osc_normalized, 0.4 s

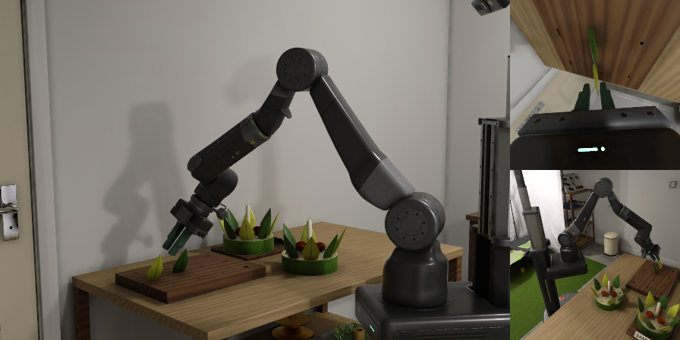R 623 -288 114, 59 1 -80, -58 70 -42, 18. Base. Camera 536 1431 533, -8 -99 -13, -100 8 -1

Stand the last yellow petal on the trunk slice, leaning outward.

[0.034, 0.003, -0.047, 0.000, 0.000, 0.000, 0.67, 0.000, 0.000, 0.000]
